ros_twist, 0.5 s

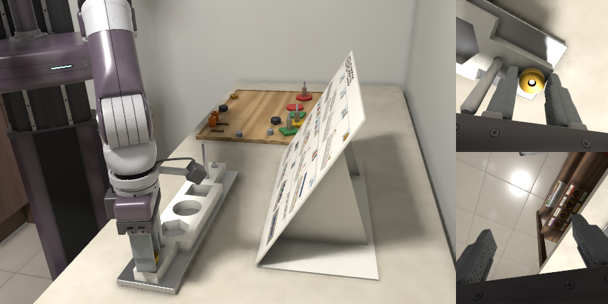R 332 -110 310, 0 0 -100, 0 100 0, 94. L 578 157 51, -1 0 -100, 95 -31 -1, 35. Base. Camera 1120 123 465, -86 28 -42, 33 94 -6

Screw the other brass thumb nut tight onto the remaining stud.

right_twist: {linear: {x: 0.000, y: 0.000, z: 0.000}, angular: {x: 0.00, y: 0.00, z: 0.00}}
right_gripper: {position: 0.094}
left_twist: {linear: {x: 0.000, y: 0.001, z: 0.098}, angular: {x: 0.00, y: 0.00, z: 0.00}}
left_gripper: {position: 0.035}
cmd_vel: {linear: {x: 0.000, y: 0.000}, angular: {z: 0.000}}
